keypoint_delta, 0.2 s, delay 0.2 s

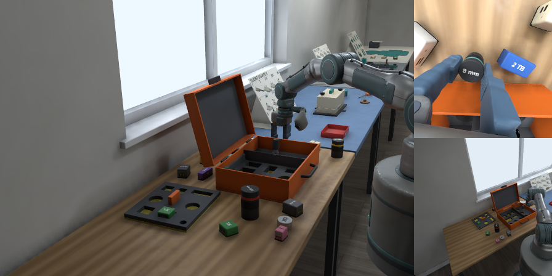R 324 642 1754, 0 100 1, 73 1 -69, 42. Base. Camera 685, -1 32 95, 100 3 0

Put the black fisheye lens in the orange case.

R502435488508500493494500506
